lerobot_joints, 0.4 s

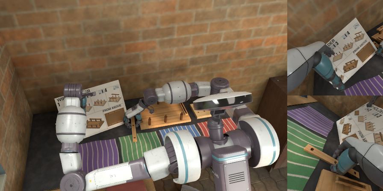R joints 120 8 -91 97 79 -52 9, 607 321 21, 0 0 -100, 13 99 0, 26, tips 21 34 153, 30 80 155, 6 79 155. L joints 40 74 32 109 77 -93 10, 593 613 247, 0 0 -100, -100 0 0, 119, tips 21 14 152, 30 -130 154, 6 -130 154. Torso joints 293. Base. Camera -582 509 1261, 76 -17 -63, -22 -97 -1
{"right_j1.pos": 120.4, "right_j2.pos": 7.5, "right_j3.pos": -91.2, "right_j4.pos": 96.9, "right_j5.pos": 79.2, "right_j6.pos": -52.0, "right_j7.pos": 9.2, "right_grip.pos": 22, "right_thumb_x.pos": 21.3, "right_thumb_y.pos": 33.5, "right_thumb_z.pos": 153.5, "right_index_x.pos": 29.7, "right_index_y.pos": 80.2, "right_index_z.pos": 155.0, "right_middle_x.pos": 6.3, "right_middle_y.pos": 79.2, "right_middle_z.pos": 154.6, "left_j1.pos": 40.4, "left_j2.pos": 74.2, "left_j3.pos": 32.1, "left_j4.pos": 108.9, "left_j5.pos": 77.0, "left_j6.pos": -93.3, "left_j7.pos": 10.0, "left_grip.pos": 100, "left_thumb_x.pos": 21.4, "left_thumb_y.pos": 13.5, "left_thumb_z.pos": 151.9, "left_index_x.pos": 29.9, "left_index_y.pos": -129.6, "left_index_z.pos": 153.6, "left_middle_x.pos": 5.8, "left_middle_y.pos": -130.1, "left_middle_z.pos": 154.5, "t1.pos": 292.5, "forward.pos": 0.0, "left.pos": 0.0, "turn_left.pos": 0.0}

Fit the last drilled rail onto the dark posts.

{"right_j1.pos": 120.2, "right_j2.pos": 7.5, "right_j3.pos": -91.3, "right_j4.pos": 96.9, "right_j5.pos": 79.0, "right_j6.pos": -51.8, "right_j7.pos": 9.2, "right_grip.pos": 7, "right_thumb_x.pos": 21.8, "right_thumb_y.pos": 39.8, "right_thumb_z.pos": 152.3, "right_index_x.pos": 29.8, "right_index_y.pos": 74.1, "right_index_z.pos": 153.8, "right_middle_x.pos": 6.2, "right_middle_y.pos": 75.8, "right_middle_z.pos": 154.0, "left_j1.pos": 40.4, "left_j2.pos": 74.2, "left_j3.pos": 32.1, "left_j4.pos": 108.8, "left_j5.pos": 77.0, "left_j6.pos": -93.3, "left_j7.pos": 10.0, "left_grip.pos": 100, "left_thumb_x.pos": 21.4, "left_thumb_y.pos": 13.5, "left_thumb_z.pos": 151.9, "left_index_x.pos": 29.9, "left_index_y.pos": -129.6, "left_index_z.pos": 153.6, "left_middle_x.pos": 5.8, "left_middle_y.pos": -130.1, "left_middle_z.pos": 154.5, "t1.pos": 292.5, "forward.pos": 0.0, "left.pos": 0.0, "turn_left.pos": 0.0}
